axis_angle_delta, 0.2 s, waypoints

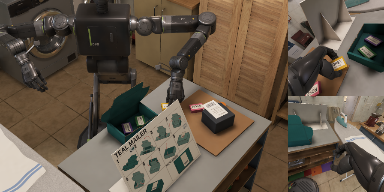R 398 -249 1074, -10 46 -88, 98 21 0, 30, tips 15 24 124, 23 70 126, 6 69 125, -10 40 66, -21 39 59. L 390 353 946, 4 -25 -97, -99 -16 0, 41, tips 15 -17 125, 23 -73 125, 6 -73 125, -10 -42 57, -22 -41 52. Base. Camera 1835 308 2279, -75 -4 -66, -4 100 -1

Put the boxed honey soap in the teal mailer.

right position: 0.0 0.0 0.0; gripper: 3.0; thumb: 0.0 0.0 0.0; index: 0.0 -0.1 0.0; middle: 0.0 0.0 0.0; little: 0.0 0.0 0.0
left position: 0.3 -1.3 0.6; rotation: 0.00 0.00 -1.00 16.5; gripper: 2.6; thumb: 0.1 -1.8 -0.3; index: -0.1 0.9 -0.1; middle: 0.0 0.9 -0.2; ring: 0.0 0.0 0.0; little: 0.0 -0.1 -0.1
base: 0.0 0.0 0.0
